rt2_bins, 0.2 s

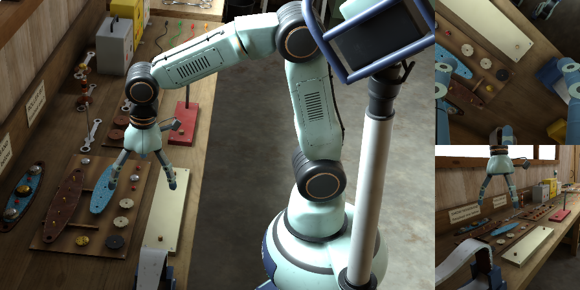R 400 -25 228, 0 0 -100, 0 100 0, 142, tips 0 -82 147, 71 41 147, -71 41 147. Base. Camera 384 1035 1090, -12 -80 -59, -99 9 8

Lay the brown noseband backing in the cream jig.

0 128 128 128 128 128 128 0 128 128 128 128 128 128 128 128 128 129 106 128
